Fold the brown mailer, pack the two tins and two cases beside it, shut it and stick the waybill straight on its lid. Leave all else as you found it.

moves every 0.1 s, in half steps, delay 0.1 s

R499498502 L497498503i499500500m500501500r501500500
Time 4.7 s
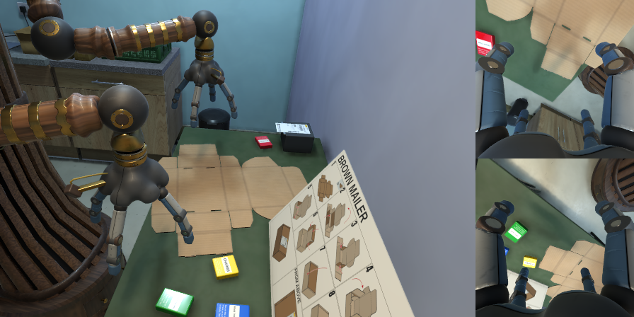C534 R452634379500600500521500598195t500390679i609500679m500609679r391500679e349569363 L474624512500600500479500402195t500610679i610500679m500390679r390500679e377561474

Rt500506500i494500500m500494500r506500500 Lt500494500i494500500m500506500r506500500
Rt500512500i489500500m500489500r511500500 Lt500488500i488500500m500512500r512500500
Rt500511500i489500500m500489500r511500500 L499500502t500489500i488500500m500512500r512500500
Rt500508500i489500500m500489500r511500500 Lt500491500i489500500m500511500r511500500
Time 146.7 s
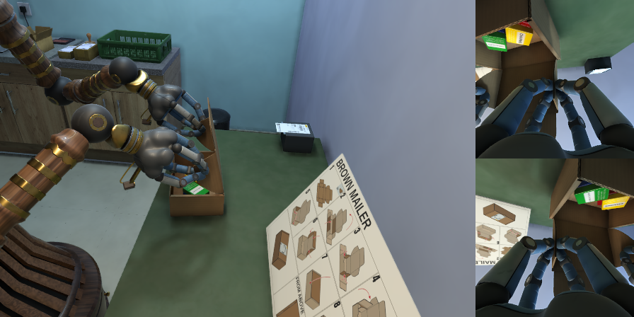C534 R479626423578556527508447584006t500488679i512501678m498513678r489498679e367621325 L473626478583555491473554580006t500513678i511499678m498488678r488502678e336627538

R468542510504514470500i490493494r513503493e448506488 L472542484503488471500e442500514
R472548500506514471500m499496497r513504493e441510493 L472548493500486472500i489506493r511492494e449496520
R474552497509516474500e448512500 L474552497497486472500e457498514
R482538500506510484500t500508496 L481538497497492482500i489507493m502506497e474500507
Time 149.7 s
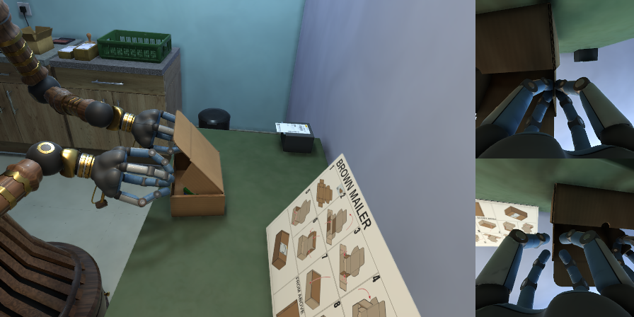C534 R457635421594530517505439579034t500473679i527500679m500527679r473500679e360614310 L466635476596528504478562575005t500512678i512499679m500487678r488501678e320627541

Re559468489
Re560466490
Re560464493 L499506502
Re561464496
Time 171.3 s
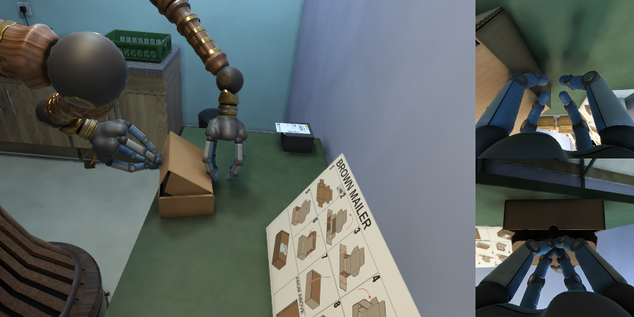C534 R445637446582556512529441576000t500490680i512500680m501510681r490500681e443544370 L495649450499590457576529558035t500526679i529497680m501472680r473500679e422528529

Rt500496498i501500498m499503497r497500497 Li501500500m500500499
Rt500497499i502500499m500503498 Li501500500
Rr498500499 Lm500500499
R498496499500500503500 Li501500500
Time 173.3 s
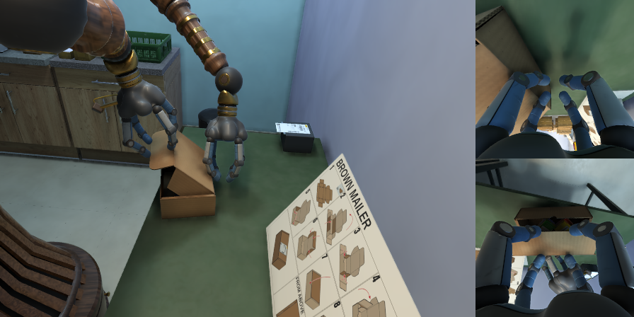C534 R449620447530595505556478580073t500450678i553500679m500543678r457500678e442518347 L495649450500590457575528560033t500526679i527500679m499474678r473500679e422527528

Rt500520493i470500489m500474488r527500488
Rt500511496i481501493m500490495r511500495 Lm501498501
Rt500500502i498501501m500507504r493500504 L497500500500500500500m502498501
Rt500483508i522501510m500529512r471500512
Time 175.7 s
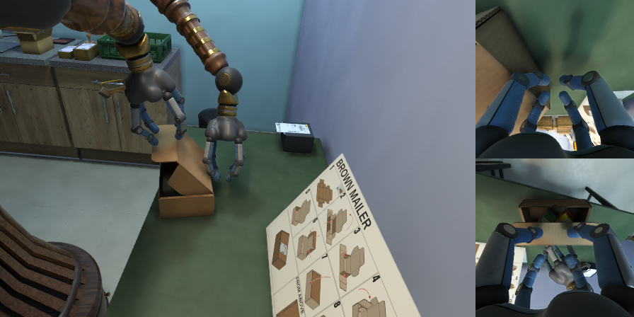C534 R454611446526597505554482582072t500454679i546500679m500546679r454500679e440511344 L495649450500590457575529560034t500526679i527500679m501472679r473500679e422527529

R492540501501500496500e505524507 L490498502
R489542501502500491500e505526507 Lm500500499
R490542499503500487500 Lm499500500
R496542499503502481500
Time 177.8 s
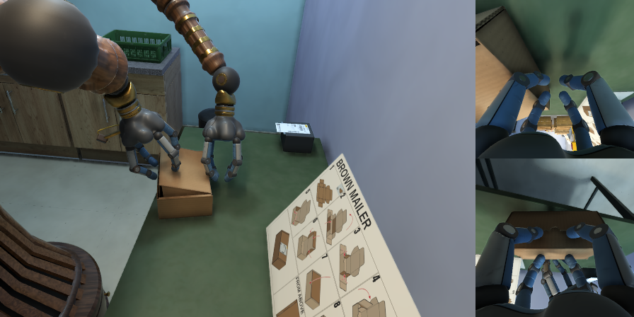C534 R450639446535593506552475581072t500454679i546500679m500546679r454500679e442529349 L494649451501590457573529562034t500526679i527500679m500473679r473500679e422525530

R496514499495500535500m502497499 L511468509500496500500
R496518499496500530500 L528434523498494499500
R496522499496500520500e501520511 L540436549497486497500
R494522501497500513500m500499500r500500499e501518511 L545458574496478499500
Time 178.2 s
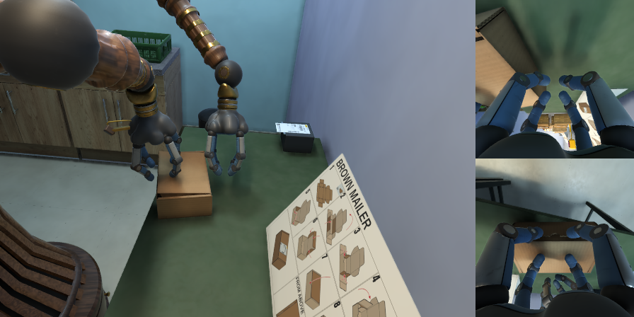C534 R449642445512599502556492582071t500454679i546500679m501545679r455498679e442529349 L497642453502590457572528563032t500525679i526500679m500474679r474500679e421521531

R496514502r500501500e501514508 L548472587493474499500
Rr499502501e500510503 L547478591493472499500
R495502496501500490500r498503501 L546476588494472498500
R494498498503500474500m500501501 L546474585494472498500
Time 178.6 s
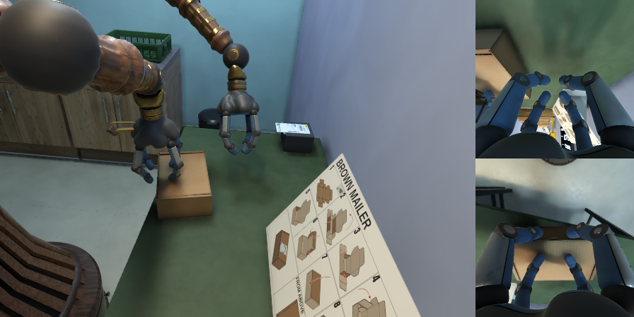C534 R449644446507600501557495582070t500454679i546500679m501544678r456498678e442531349 L509634473513588454557531576032t500525679i526500679m500474679r474500679e416519543

R494500498505498465500e502492504 L546474585494472498500
R496502499507498464500m499501500 L545474587494472498500
R502504501506500468500 L546474585494472498500
R509506502503500474500 L549474585495472496500
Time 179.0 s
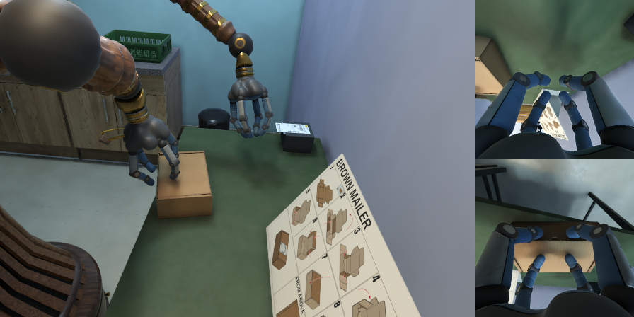C534 R449645445528596505554480582071t500454679i546500679m501545679r454500679e442530350 L519630490522586454542534584032t500525679i526500679m500474679r474500679e413520548

R519504503503500484500 L547476584495472496500
R527500502e501500506 L546474585494472498500
R531498503e501496506 L546474585494472498500
R531498503e501498506 L546474585494472498500
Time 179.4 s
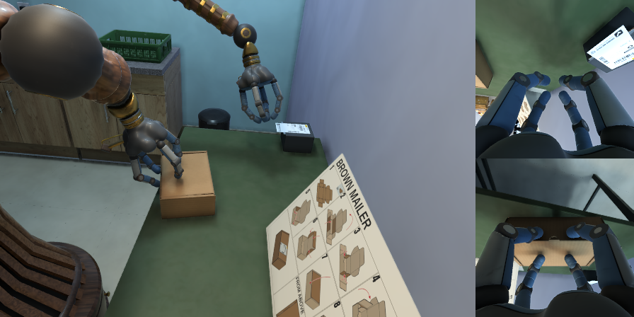C534 R453645446540591507551471581071t500454679i546499679m500545679r454500679e442532351 L530624510533584456525537589032t500525679i526500679m500474679r474500679e411522552

R529500503i500501499e501500506 L547476584494472498500
R527498505e502494504 L546476580495472496500
R514476502 L529482553498480499500
R497450497m500499500r501500500
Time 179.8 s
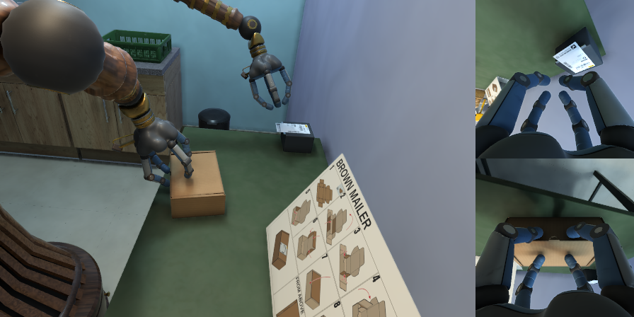C534 R460645448540591507551472581071t500454679i546500679m500545679r454500679e443531352 L541619529543581460506542591032t500525679i526500679m500474679r474500679e411527551

R502436486502500507500i501500500m500495500r507500500 L497494497
R522438471503500518500r510500500e489448457 L495494496e506512487
R540454461504498527500m500495500r505500500e485454449 L495496496501500498500e506516490
R553472455504498532500m500495500r505500500e484476447
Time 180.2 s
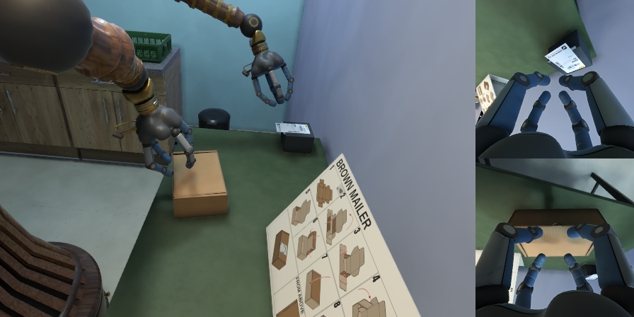C534 R462634445534594508552474581068t500454679i547500678m500542679r460500679e442522346 L542618532544581462502542591032t500525679i526500679m500474679r474500679e412527551

R558482452507500535500m500495500e484496453
R558484452507500535500t500508497i490500497m500491496r510500496
R557482451507498535500t500502500i500500501m500499500r501500500
R555482452507498535500t500504501i496500501m500500501
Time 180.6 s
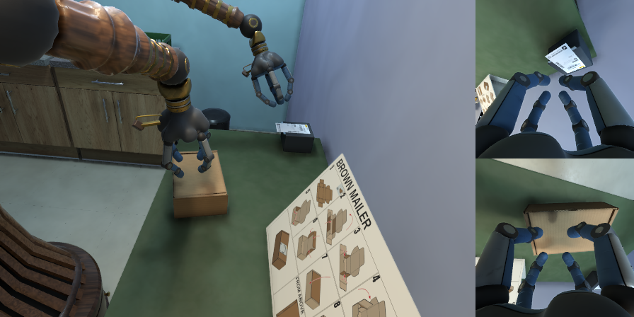C534 R476628434506599513557486581056t500458678i543500677m500534677r468500677e437520333 L543619532544581462503541591032t500525679i526500679m500474679r474500679e411527551

R554484451506498534500t500502501
R552486457506498534500t500505500i495500500
R534490471505500522500t500505500i495500500
Ri495500500e506510515
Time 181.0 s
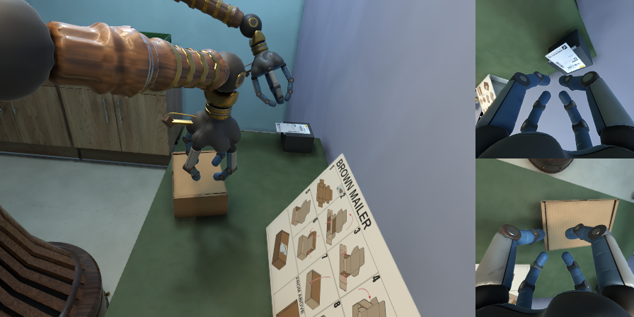C534 R486625425483597517558496581055t500461679i541500679m500536679r465500679e437527333 L542618532544581462503541591032t500525679i526500679m500474679r474500679e411527551

Rt500504499i494500498m500494498r506500498
R494498501t500501500i497500500m499500500r499500500
Rm500501500
hold
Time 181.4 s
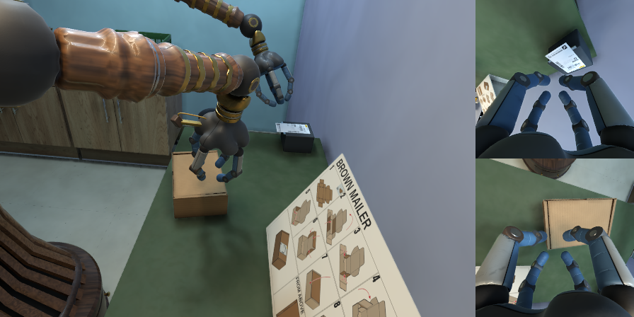C534 R487625424480596518559497581048t500465678i535500678m500533678r467500678e438527333 L542618532544581462503541591032t500525679i526500679m500474679r474500679e411527551

R500500497t500499500 L498498496
L497498495
hold
hold
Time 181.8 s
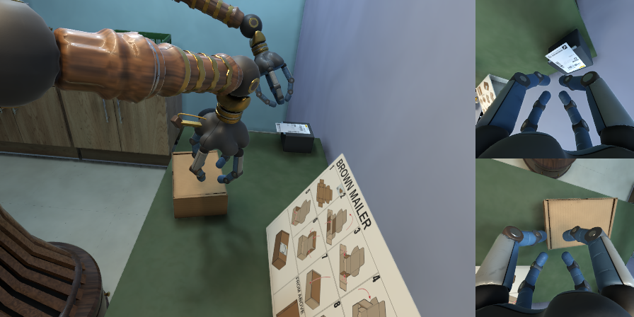C534 R487625424480596518559497581051t500464679i535500679m500535679r464500679e438527333 L543619531544581462503541591032t500525679i526500679m500474679r474500679e411527551

L479516500486494491500
L463536500474486484500
L455546507471482481500
L455544504470484480500
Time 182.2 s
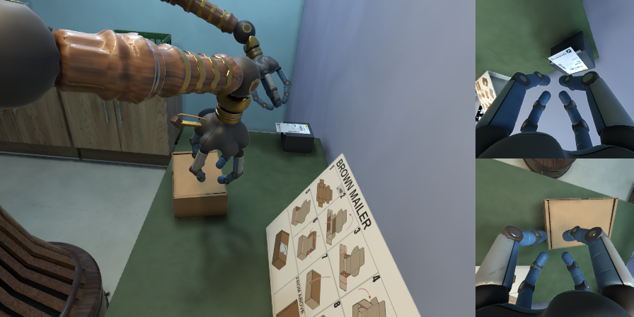C534 R487625424480596518559497581052t500464679i535500679m500535679r464500679e438527333 L539623531551575457501549587032t500525679i526500679m500474679r474500679e405530560

L457544501470484480500
L464548499469484482500
L478554498471484481500
L496560499473486483500
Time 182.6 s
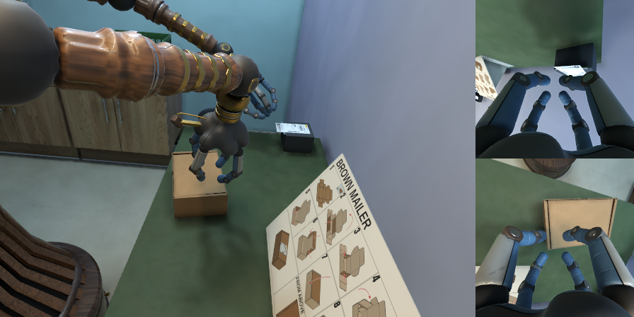C534 R487625424480596518559497581052t500464679i535500679m500535679r464500679e438527333 L531634532567554450499569572032t500525679i526500679m500474679r474500679e387555574

L513560497477488486500
L524554499485490490500
L531532497492494494500
L535512495
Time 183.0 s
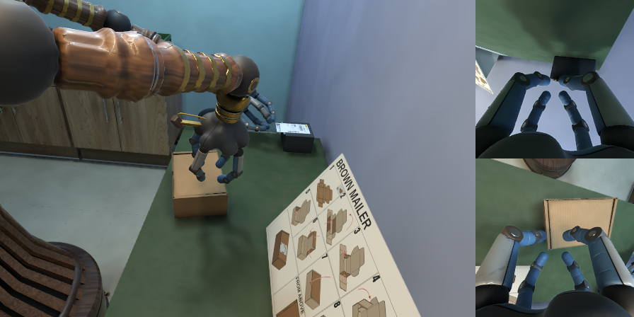C534 R487625424480596518559497581052t500464679i535500679m500535679r464500679e438527333 L535645532575541448500578562032t500525679i526500679m500474679r474500679e385572566

L538498495
L534496497
L520496498
hold
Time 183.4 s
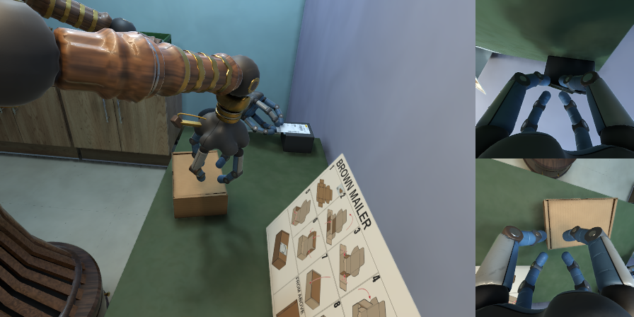C534 R487625424480596518559497581052t500464679i535500679m500535679r464500679e438527333 L543647532576540448500579561032t500525679i526500679m500474679r474500679e394575555

hold
Lt500498500i496500500m500503500r502500500
Lt500495500i494500500m500505500r505500500
Lm500506500
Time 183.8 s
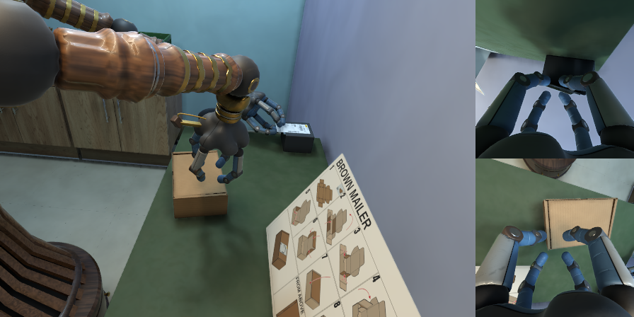C534 R487625424480596518559497581052t500464679i535500679m500535679r464500679e438527333 L544647532576540449500579561031t500525679i525500679m500474679r474500679e395575554

L497496497t500495500i494500499m500506499r505500500
Lt500495500i494500499m500506499r505500500
Lt500495500i494500500m500505500r506500500
Lt500495500i500500499m500504500r506501499
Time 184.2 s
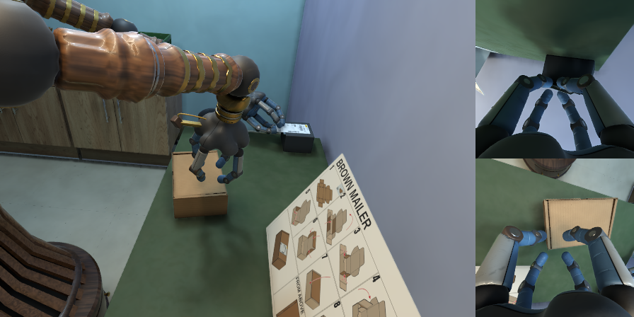C534 R487625424480596518559497581052t500464679i535500679m500535679r464500679e438527333 L544646531576540449500579561018t500519679i518500679m500481679r479499680e395575554

Lt500495500i501500499m500505500r508501499
Lt500495500m500505500r508501499
Lt500495500m500505500r508502499
Lm500506500r509502498
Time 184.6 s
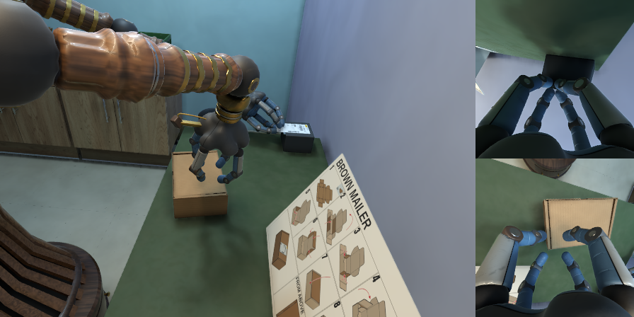C534 R487625424480596518559497581052t500464679i535500679m500535679r464500679e438527333 L544646532576539449500579561006t500512679i519500679m500487679r483498681e395575554

Lt500500499m500506500r510503498
Lt500496498i496500498m500505497r509503495
Lt500491495i489500495m500511493r515503491
Lt500486492i483499491m500516488r521503486
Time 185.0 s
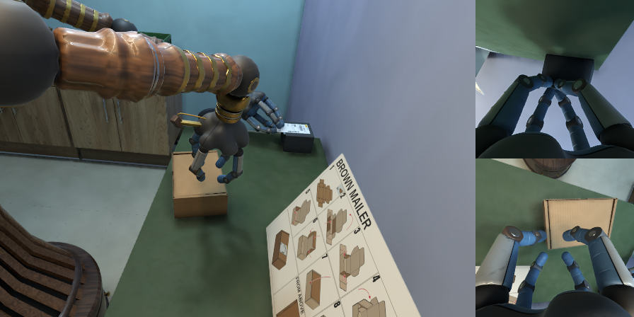C534 R487625424480596518559497581052t500464679i535500679m500535679r464500679e438527333 L544646532577539449500579561003t500512680i519501679m500490680r486497682e395575554

Lt500486492m499518488r522503486
hold
hold
L485480496
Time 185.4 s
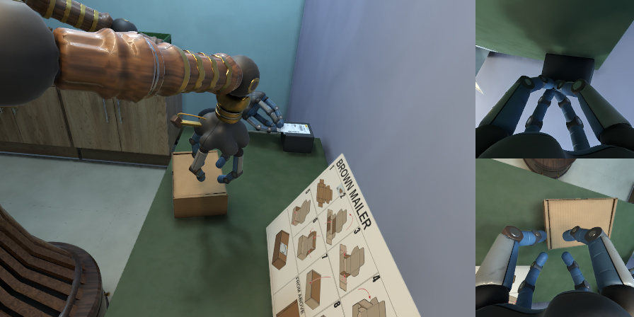C534 R487625424480596518559497581052t500464679i535500679m500535679r464500679e438527333 L544646532577539449501579561000t500510679i516500677m500490679r487497680e395575554

L474458497
L466446497i488500493
L465440502t500490494i490500495m498515491r518502490
L453432500t500491495i492499496m498513492r516502491
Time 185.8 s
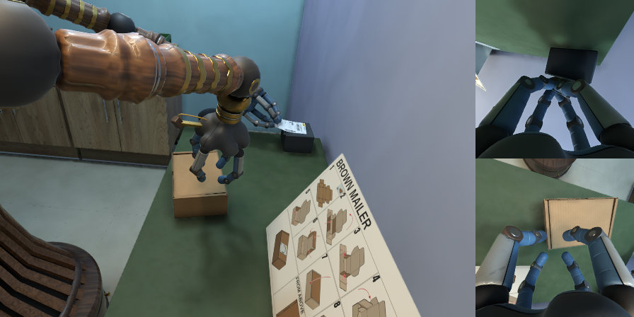C534 R487625424480596518559497581052t500464679i535500679m500535679r464500679e438527333 L540639531577539449500579561000t500509678i514501677m501491678r489498679e389570564

L436428496t500490494i491499495m498515490r518502489
L424438478500500500500i493499496m498513491r516502490
L422454456498498499500t500489493i491499495m498515490r518502489
L425474434498498499500t500488493i490499494m497517489r519502488
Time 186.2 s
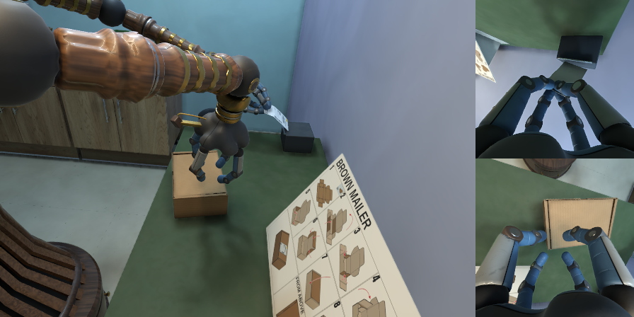C534 R487625424480596518559497581052t500464679i535500679m500535679r464500679e438527333 L527626530577540450499579562000t500509679i514501677m501491678r489498679e376558581

L429490420500496500500t500490494i492499496m497515491r516502490
L431498414500496500500t500491495i494499497m497513492r515502491
L433498415499496502500t500492496i496499498m497512493r514502492
L431498417499494502500
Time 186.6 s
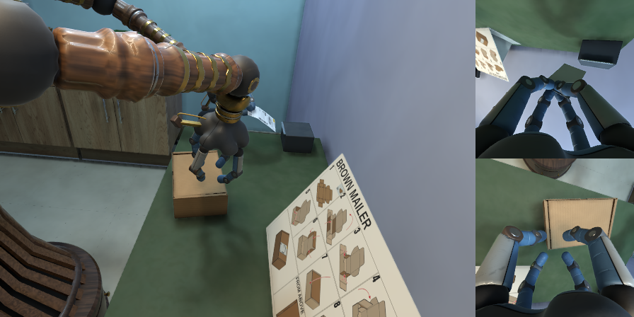C534 R487625424480596518559497581052t500464679i535500679m500535679r464500679e438528333 L512622514579539453497579561000t500509678i514501677m501491678r489498679e369551587

L431496417500494500500t500491494i494498497m499512493r515502491
L431498414500496500500i495499497r514502491
L433498415500496500500t499491495r514502492
L431500417500494500500m498512493e522504487
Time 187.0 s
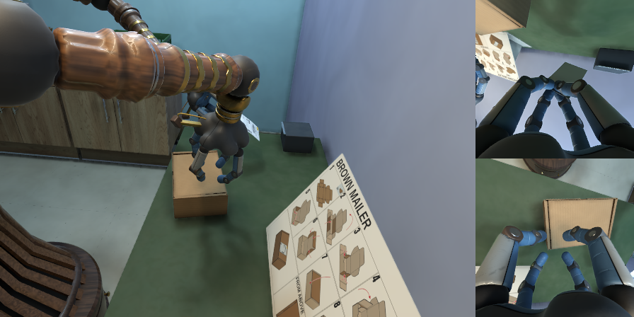C534 R487625424480596518559497581052t500464679i535500679m500535679r464500679e438528334 L497622496581539457494579561000t500509678i515501677m502491678r489498679e369548588

L433498415500494500500e525510482
L431498414500494500500e525520479
L431498417500494500500t499491495i496498498e527528473
L431500417500494500500t499491495e531534469
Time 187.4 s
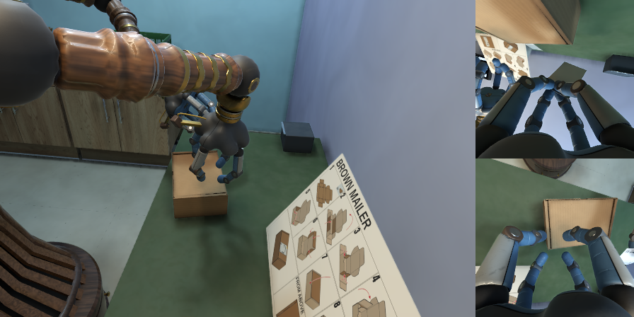C534 R487625424480596518559497581052t500464679i535500679m500535679r464500679e438527334 L483622478583539461491579561000t500509679i515501677m502491678r489498679e373550585

L434500416500494500500t499490494i494498497m498514491r516502490e535540461
L446506418500496500500t499491495i495499498m498514492r515502491
L460514423t499492495i496499498m498513492r514502492
L477524431501498498500t499492495m497513492
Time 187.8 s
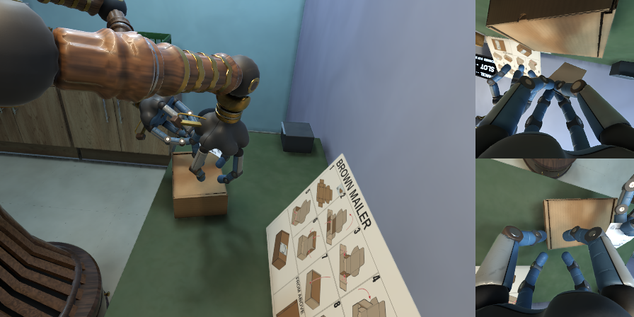C534 R487625424480596518559497581052t500464679i535500679m500535679r464500679e438527334 L469623460585540464488579560000t500509679i515501677m502491678r489498679e380559578

R498500506499498502500 L489528441t499492495e531546450
R493504543486496507500 L493532455e523536460
R486510585477494512500 L491532467t499491495m498512493e510534469
R483512608473494514500e534534662 L487532484t499491495e501530480
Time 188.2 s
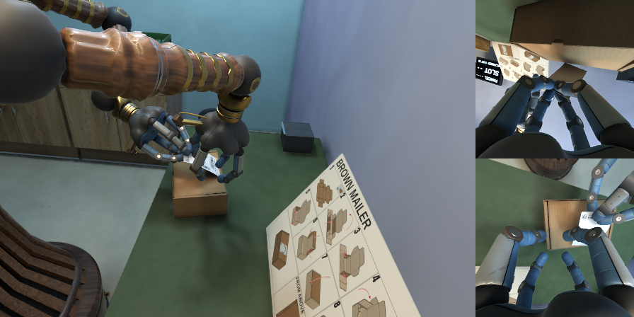C534 R486626430476596511557504582052t500464679i535500679m500535679r464500679e442528348 L466630445585539466488579561000t500509678i515501677m502491678r489498679e386571566

R484512607471494513500e520562663 L484532494t499491495i497498499m499512493e493524489
R486508569480494509500e508552616 L481532497t499491495m499513493e490524494
L480532496t499491495e488522495
L487520494
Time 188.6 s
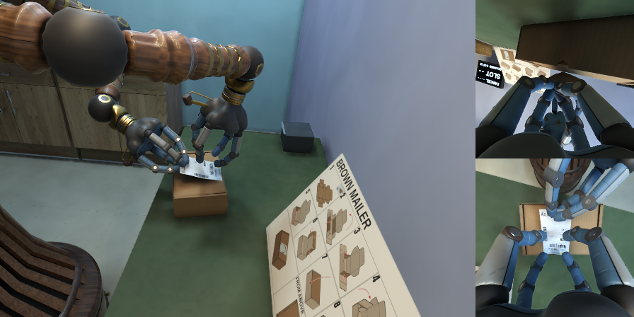C534 R483629447468594494552523582052t500464679i535500679m500535679r464500679e444536370 L463637444585539465488579560000t500509678i515501677m502491678r489498679e385576565

R498496493
hold
Lt499491495m498513492
hold
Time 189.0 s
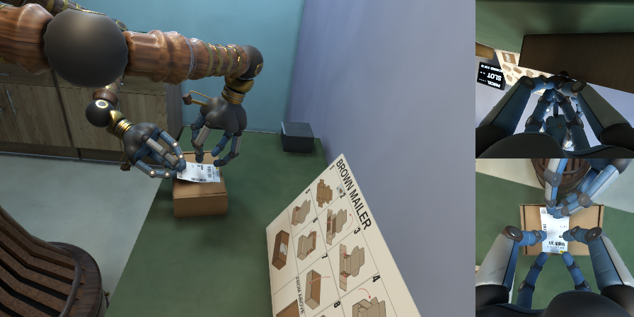C534 R483628447468595494552523582052t500464679i535500679m500535679r464500679e444536370 L462639443585539465488579560000t500509679i515501677m502491678r489498679e383578564

hold
hold
L497498500
Lt499491495m498514491
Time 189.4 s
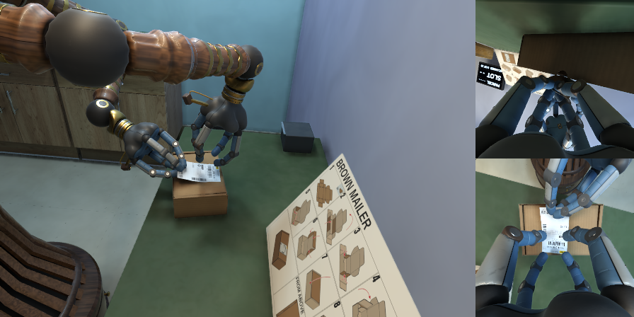C534 R483628447468595494552523582052t500464679i535500679m500535679r464500679e444536370 L462639444585539465488579560000t500509679i515501677m502491678r489498679e383577564

hold
Lt499492495
Lt499492495
R494506498 Lt499492495i497498499
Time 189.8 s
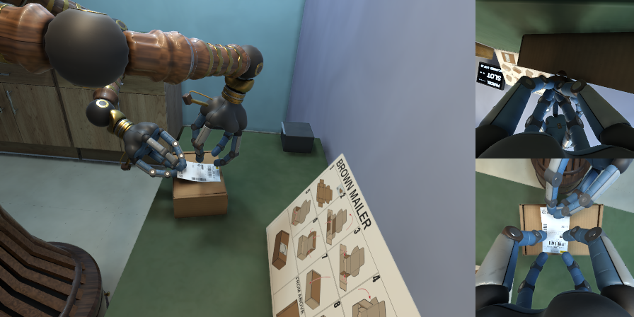C534 R483628447468595494552523582052t500464679i535500679m500535679r464500679e444536370 L462639444585539465488579560000t500509679i515501677m502491678r489498679e383577565

R484528497 Lt499491495m497514491
R477542496 Lt499491495
R483542496 Lt499492495
R490532497 Lt499492495m497515491
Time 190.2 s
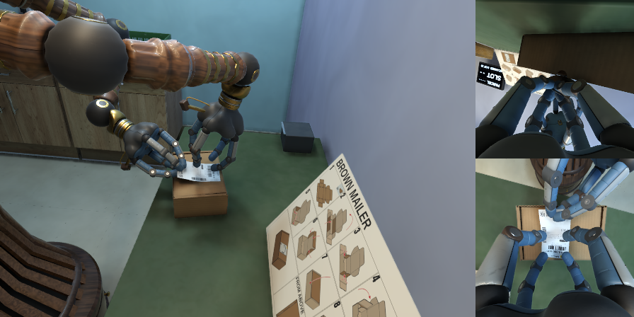C534 R480635447468595494552523582052t500464679i535500679m500535679r464500679e444541369 L462639444585539465488579560000t500509679i515501678m502491678r489498679e383577565

R491526498 Lt499492495
R494524498 Lt499491496i498498499
R497524497 Lt499491496
R496520499e500510516 Lt499490494m497516490r515502491
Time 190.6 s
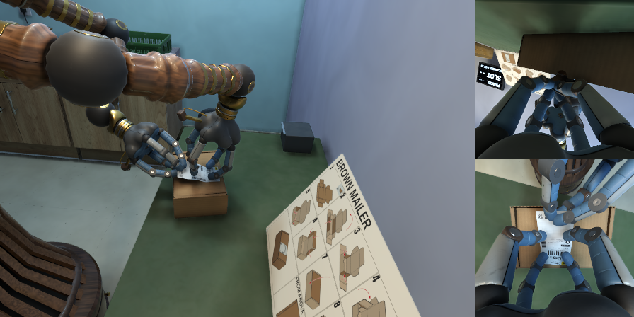C534 R480641446468595494552523582051t500464679i535500679m501534678r464500679e443544369 L462639444585539465488579560000t500510679i515501677m501491678r489498679e383577565

R494518498m498503502r499501501 Lt498489493i496499498m497518489r517501490
Ri501500500m497505503 L500498497t499493496i498499498m499511493r510500494
Rr497503503 L500496497500500500500t500499500i499500500m500502499r502500499
Ri501501500m496507504r496503503 Lt500501500i501500500m500499500r499499500
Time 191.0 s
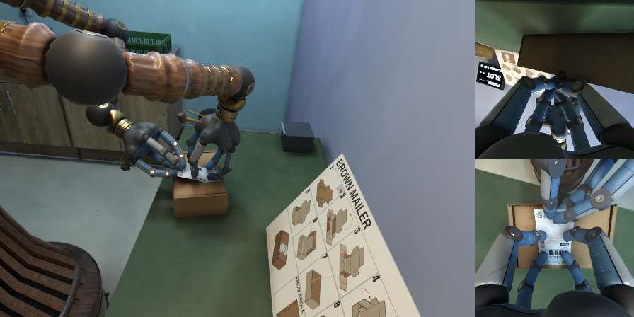C534 R480642447469595495553522582048t500464679i535500679m502532677r467498677e443543370 L462639444585539465488579560000t500510679i514501677m501491678r489499679e383578565

Rm496508504r495504503 L498496496t500501500i502500500m500498500r499500500
Rm495509504r494504503 L498496496t500502500i503499500m500498500r499499499
Rm495509505r494504504 L495498496t500503500i504499500m500497500r498500499
Rm494510505r493505504 Lt500507500i508499501m500495500r496500499
